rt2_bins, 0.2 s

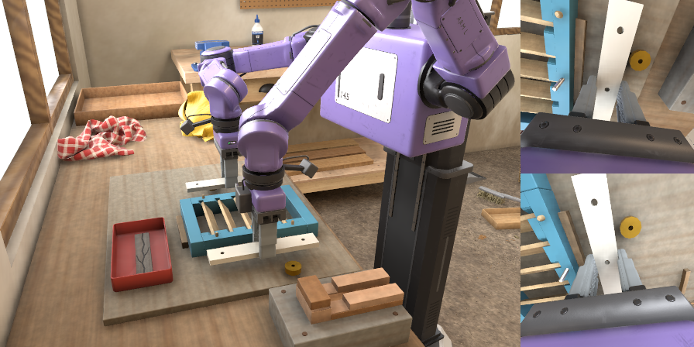R 435 -83 855, 0 0 -100, -22 -98 0, 32. L 494 194 855, 0 0 -100, 21 98 0, 32. Base. Camera 813 788 1309, -42 -80 -42, -88 47 -1

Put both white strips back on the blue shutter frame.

0 131 147 149 128 128 130 196 123 109 149 128 128 128 196 128 128 128
